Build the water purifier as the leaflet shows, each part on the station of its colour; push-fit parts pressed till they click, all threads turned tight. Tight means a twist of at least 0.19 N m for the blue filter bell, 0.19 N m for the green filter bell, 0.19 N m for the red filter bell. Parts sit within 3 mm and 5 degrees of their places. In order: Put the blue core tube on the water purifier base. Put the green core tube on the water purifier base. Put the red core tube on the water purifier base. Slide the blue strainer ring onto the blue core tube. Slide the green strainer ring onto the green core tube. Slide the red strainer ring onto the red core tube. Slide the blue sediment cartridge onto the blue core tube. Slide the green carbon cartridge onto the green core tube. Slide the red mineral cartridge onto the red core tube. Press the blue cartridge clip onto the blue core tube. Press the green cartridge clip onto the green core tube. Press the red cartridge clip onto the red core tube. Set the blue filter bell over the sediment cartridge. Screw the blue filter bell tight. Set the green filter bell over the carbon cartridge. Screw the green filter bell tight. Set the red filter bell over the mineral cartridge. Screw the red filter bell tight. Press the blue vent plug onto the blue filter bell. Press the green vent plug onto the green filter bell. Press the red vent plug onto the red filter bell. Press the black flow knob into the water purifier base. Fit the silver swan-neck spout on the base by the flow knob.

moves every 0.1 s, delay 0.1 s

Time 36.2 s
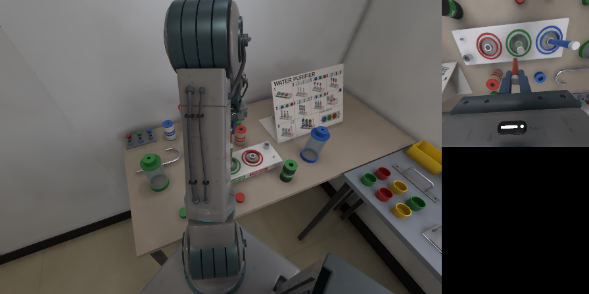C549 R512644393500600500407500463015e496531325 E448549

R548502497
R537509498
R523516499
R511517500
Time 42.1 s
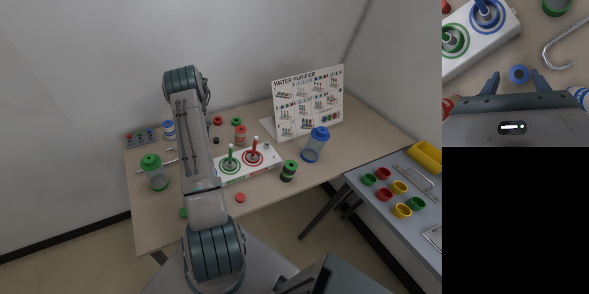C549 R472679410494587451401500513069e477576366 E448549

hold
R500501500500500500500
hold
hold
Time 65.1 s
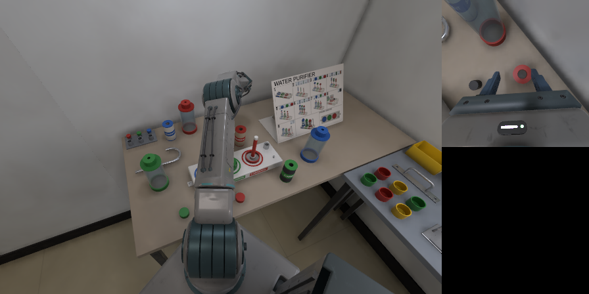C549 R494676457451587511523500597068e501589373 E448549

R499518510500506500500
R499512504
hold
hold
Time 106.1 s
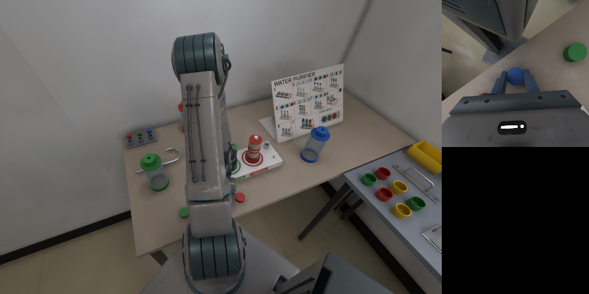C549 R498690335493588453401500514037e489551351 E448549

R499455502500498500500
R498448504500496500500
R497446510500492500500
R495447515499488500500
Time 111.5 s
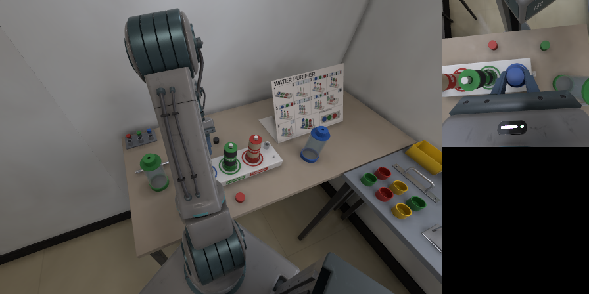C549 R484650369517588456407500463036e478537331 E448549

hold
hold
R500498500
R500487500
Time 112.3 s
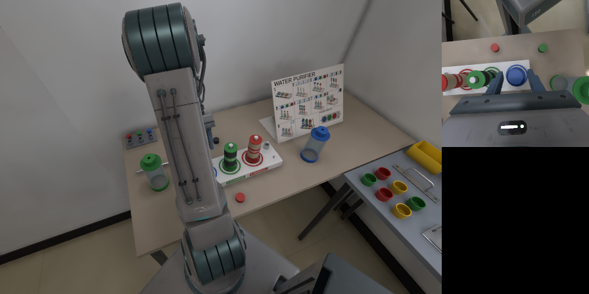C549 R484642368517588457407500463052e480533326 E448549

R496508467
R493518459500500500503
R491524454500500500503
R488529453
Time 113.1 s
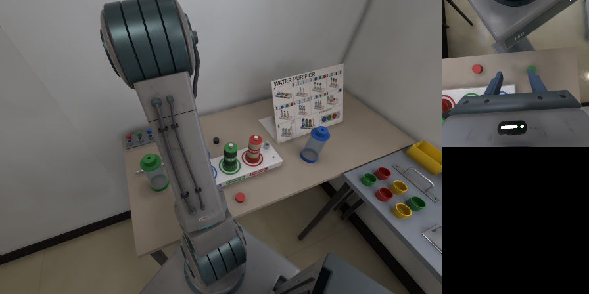C549 R476656338518588457407500463055e477530318 E448549

R476543486
R481542493
R488538497
R494531498
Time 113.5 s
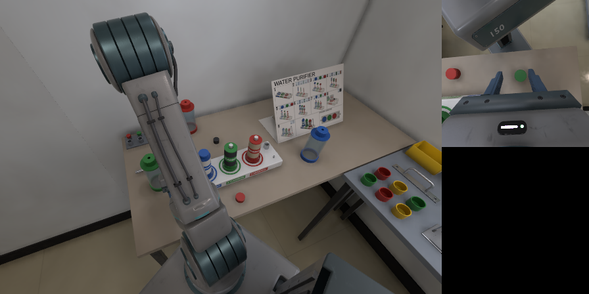C549 R467673331518588456407500463055e467538328 E448549

R498523499
R499512500
R500504501
hold
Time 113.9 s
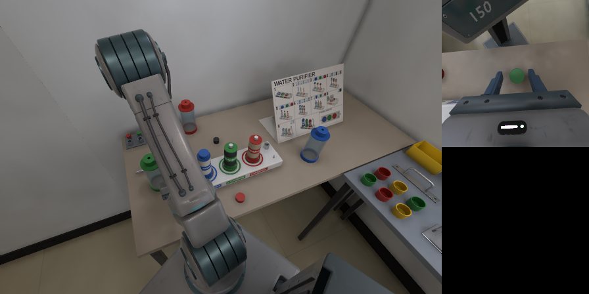C549 R465683330518588456407500463055e462546336 E448549

hold
hold
R499507499
R498515498
R498518499
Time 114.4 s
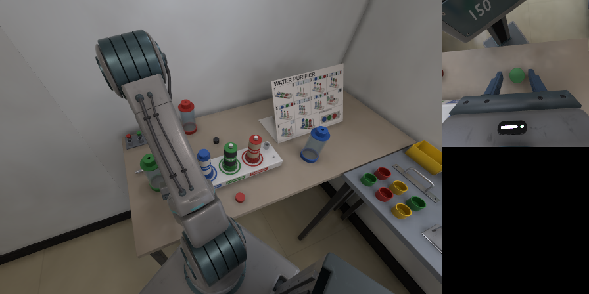C549 R465684331517588456407500463055e461546337 E448549

R499515500
R500509500
hold
hold
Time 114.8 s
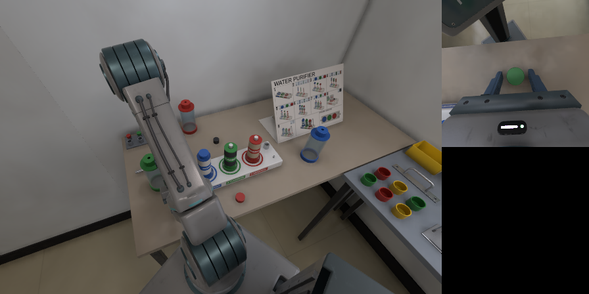C549 R465690330517588456407500463055e459552341 E448549

R501499500500500500460
R501500500500500500460
R500500500500500500460
R500500500500500500490
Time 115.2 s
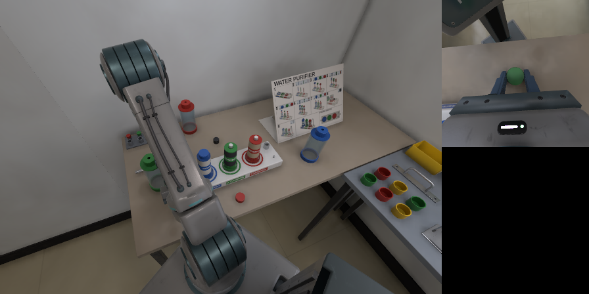C549 R465690330517588456407500463037e459551341 E448549

R500498500500500500490
R501485500500500500490
R503470501
R509457504
R517452507
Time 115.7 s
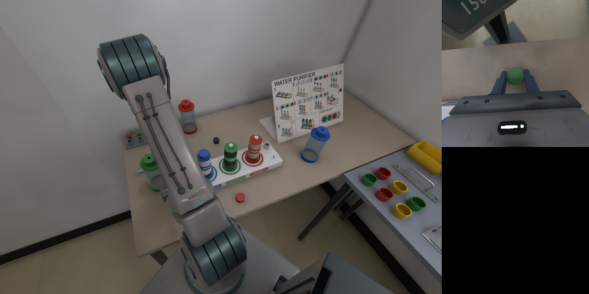C549 R465684330517588456407500463036e461546337 E448549

R527454512
R535460515
R541467519
R544472522
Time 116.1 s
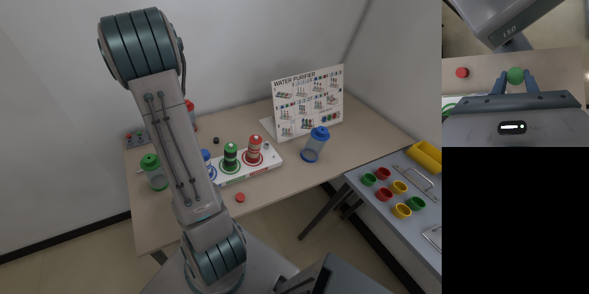C549 R477664336517589457407500463036e476532323 E448549

R543475526
R540476530
R535476535
R531475540
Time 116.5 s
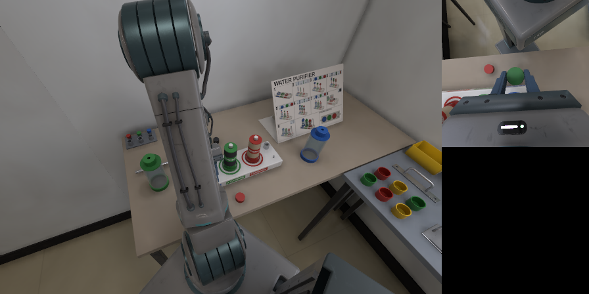C549 R493655345517588456407500463036e482530321 E448549

R526475544
R521477546
R517478546
R514481544
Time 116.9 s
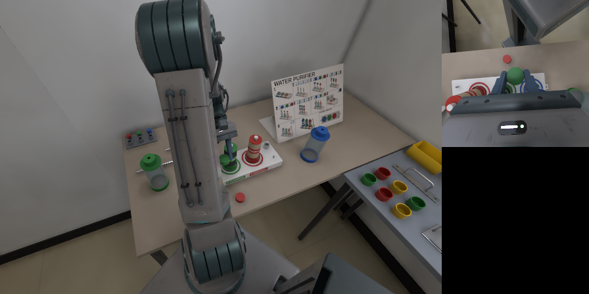C549 R505644365517588456407500463036e486533327 E448549

R512489537
R509499528
R505509518
R502514509
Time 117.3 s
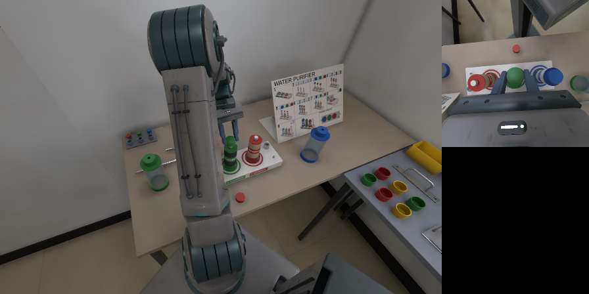C549 R509640378518588456407500463036e487536333 E448549

R501511503
hold
hold
hold
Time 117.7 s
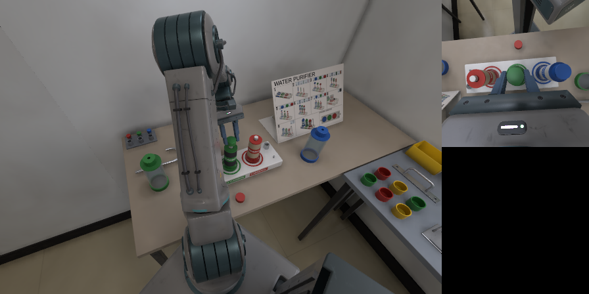C549 R510644380518588456407500462036e486539336 E448549

hold
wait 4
R500502499
R500505499
R500506499
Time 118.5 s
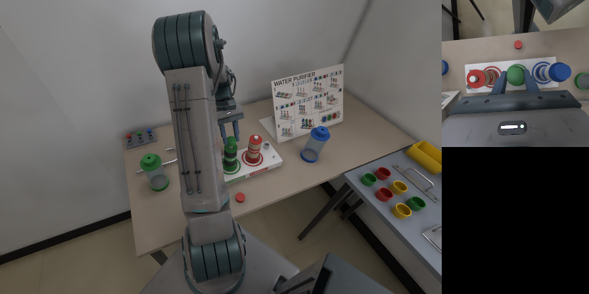C549 R510644380518588457407500463036e486539336 E448549

R500505500
R500504500
R500505500
R500505500
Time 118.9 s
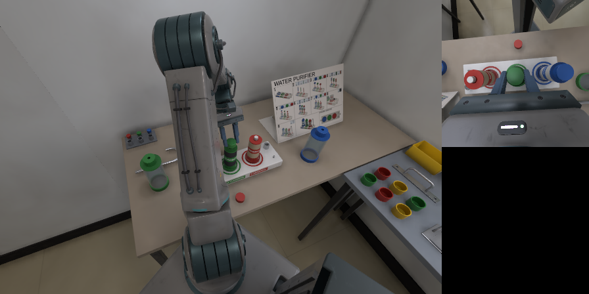C549 R510646380518588457407500463036e486539337 E448549

R500504500
hold
hold
hold
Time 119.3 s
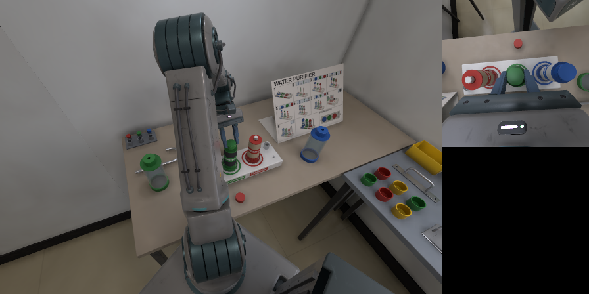C549 R510648380518588457407500463036e486540338 E448549

R500504500
R500508500
R500510500
R500509500
R500514500
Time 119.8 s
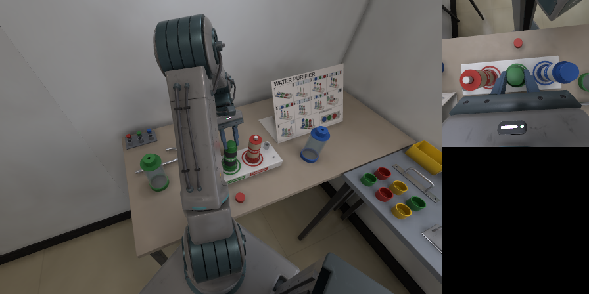C549 R510649380518588456407500463036e486541340 E448549

R500519500
R500519500
hold
hold
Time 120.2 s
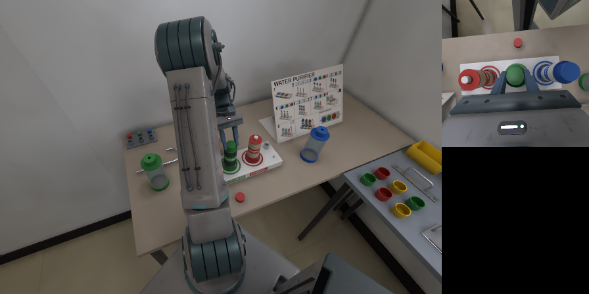C549 R510650381518588456407500462037e486542342 E448549

R501508500
R501500500
R501498500
hold
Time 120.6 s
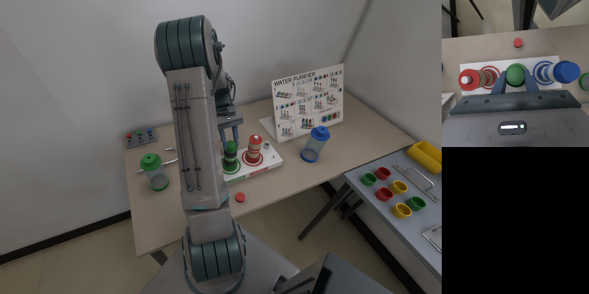C549 R510650380518588456407500463036e486541340 E448549

hold
R500498500501500500516
hold
hold
hold
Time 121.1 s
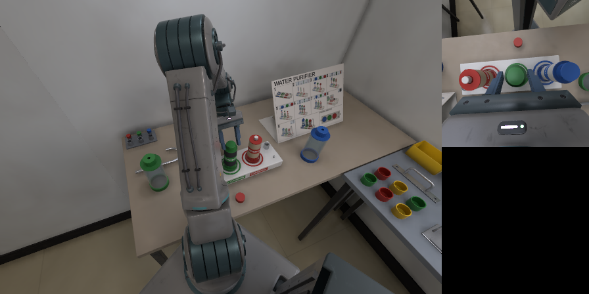C549 R510650380517589457407500463052e486541339 E448549

R500498500
R500486499
R501474498
R503474493502496501503
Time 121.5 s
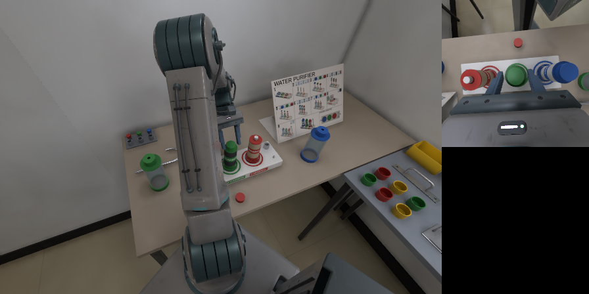C549 R510646380518589457407500462052e487539336 E448549

R505482487505492502500
R506494481508487504500
R507502479509485505500
R507507480509484506500
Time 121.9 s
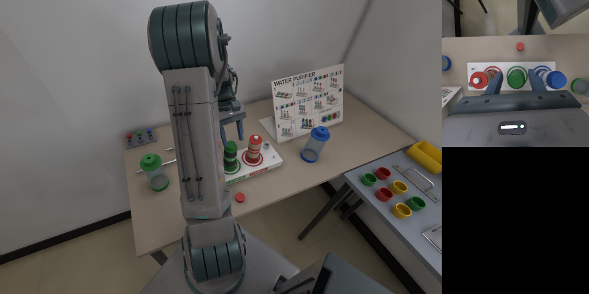C549 R512640374519592467413500451055e489531323 E448549

R506508482509484507500
R505509483509484508500
R505510483509484508500
R504511484508484508500
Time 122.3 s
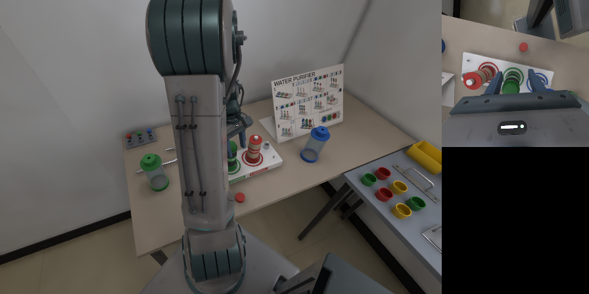C549 R514643367516597481424500434055e493527315 E448549

R504511484508484509500
R503511485507484510500
R503512485507484510500
R502514486506484510500
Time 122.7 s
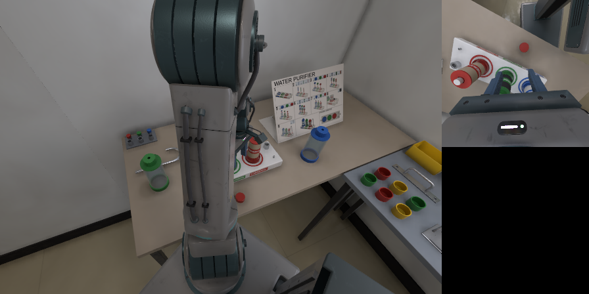C549 R516647361507600495441500419055e497524306 E448549

R502514487505483510500
R501515487505483511500
R501516488504483511500
R501518488504484511500
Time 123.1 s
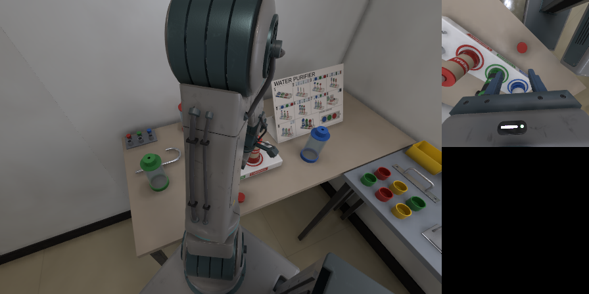C549 R517654355491599504464500407055e503524306 E448549

R500519489503484511500
R500520489502483512500
R500521490502483512500
R499525491501484512500
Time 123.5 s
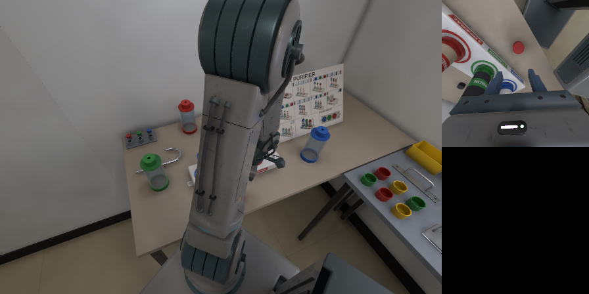C549 R517661351476597504483500401055e509527312 E448549

R499528492501485510500
R500534494500490507500e538525527
R501537496e541527522
R501533497e537524516
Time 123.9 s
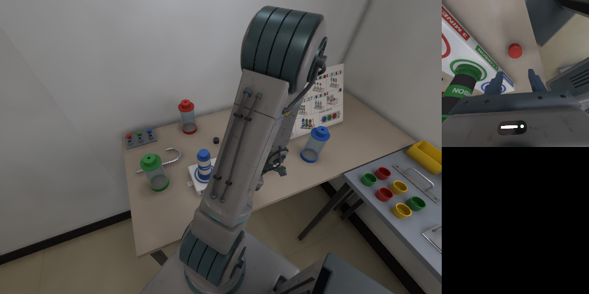C549 R517673347463593499503500400055e523535323 E448549

R500524499e529518509
R499513500
hold
hold
